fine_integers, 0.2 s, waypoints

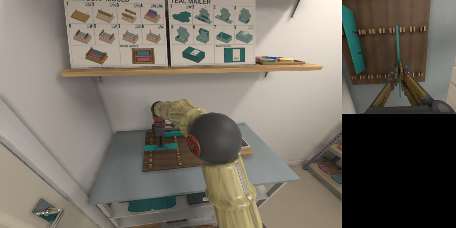R 595 58 98, 0 1 -100, -98 21 1, 4. Base. Camera 61 164 706, 79 -26 -56, -31 -95 0
59481,5794,9767,-19679,24452,153,412,0,0,0

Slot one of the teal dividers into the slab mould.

59377,4391,14088,-19039,24968,140,2,21,-3,0
